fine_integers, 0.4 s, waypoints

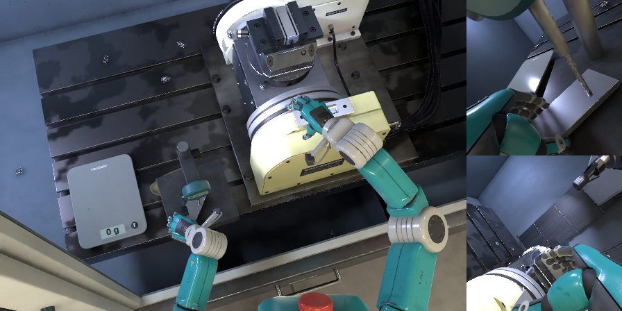R 476 -151 325, 32 22 -92, 91 19 36, 58, tips 10 -3 82, 14 64 83, 2 65 83, -9 65 80, -19 65 70. L 421 117 35, 24 -12 -96, -65 -76 -7, 32, tips 11 -9 82, 14 -51 83, 2 -51 82, -8 -51 80, -18 -51 72. Camera 108 91 1200, 36 -11 -93, -28 -96 0
47636,-15081,32483,18339,23342,5751,5766,991,-299,8208,1408,6449,8280,244,6466,8294,-874,6532,7984,-1851,6504,6958,42086,11674,3525,28891,-10824,4233,3226,1118,-903,8219,1442,-5129,8289,231,-5108,8241,-807,-5071,8042,-1806,-5120,7231

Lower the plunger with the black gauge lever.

45491,-6071,35567,16653,23310,6992,5798,981,-300,8206,1412,6453,8278,246,6469,8296,-872,6548,7982,-1856,6445,6971,39927,21200,4772,30827,-5546,4269,1736,1364,-4351,6788,1355,-3038,7678,265,-4047,7939,-844,-4545,7962,-1806,-5054,7235
